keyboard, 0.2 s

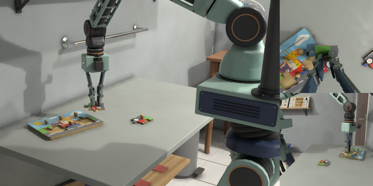R -160 471 1414, 1 100 1, 91 -1 41, 13. Base. Camera 1303, 1 30 96, 100 -3 0

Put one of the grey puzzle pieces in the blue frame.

> a12 s18 e17 x6
